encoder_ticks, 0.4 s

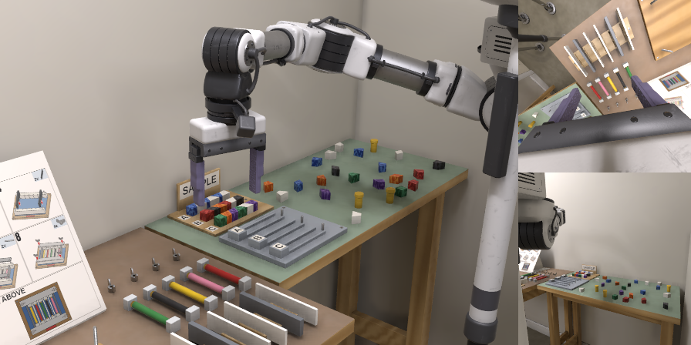R joints -43 106 -86 77 -76 97 -56, 312 583 253, 1 0 -100, 3 100 1, 92. Torso joints 621. Base. Camera -589 1162 701, 76 -54 -36, -57 -82 1
1560,3252,1071,2928,1186,3154,1408,92,621,0,0,2048

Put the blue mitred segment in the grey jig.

1747,3274,1099,3127,1194,3120,1597,35,621,0,0,2048
